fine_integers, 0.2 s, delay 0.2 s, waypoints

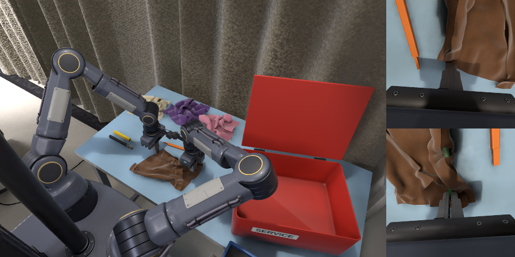R 432 -129 23, 0 0 -100, 100 1 0, 3. L 427 63 16, 1 0 -100, -100 0 -1, 0. Base. Camera -66 -451 868, 59 38 -72, 54 -84 0
43247,-12864,2252,22039,22343,52,284,42659,6312,1613,-22255,22154,-100,0,0,0,0

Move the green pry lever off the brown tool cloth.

43251,-13177,2404,22099,22286,50,127,42659,6349,1624,-22295,22156,-68,294,43,5,-1
